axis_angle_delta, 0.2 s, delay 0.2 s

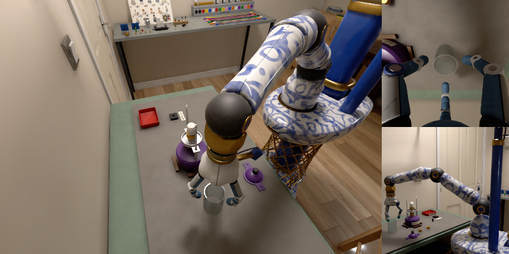R 642 173 118, 1 0 -100, 69 72 0, 75, tips 0 -46 146, 39 23 146, -40 23 146. Base. Camera 804 342 567, -35 -62 -70, -86 51 -2

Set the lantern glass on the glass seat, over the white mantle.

position: 0.0 -0.1 -3.0; gripper: 7.6; thumb: 0.0 0.0 0.0; index: 0.0 0.0 0.0; middle: 0.0 0.0 0.0
base: 0.0 0.0 0.0
